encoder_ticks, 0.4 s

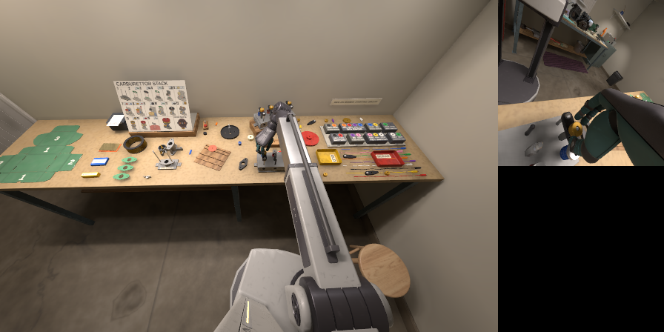R joints -23 88 239 30 -110 -124, 607 316 980, -1 -1 -100, -88 48 0, 28, tips 15 25 122, 24 69 123, 6 69 123, -8 31 78, -18 32 70. Torso joints 709. Base. Camera 22 197 1678, 54 19 -82, 34 -94 0
1791,3046,239,2389,791,642,28,15,25,122,24,69,123,6,69,123,-8,31,78,-18,32,70,709,0,0,2048

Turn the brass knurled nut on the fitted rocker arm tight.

1791,3043,239,2389,794,641,19,15,30,122,24,65,123,6,63,122,-8,31,78,-18,32,70,709,0,0,2048
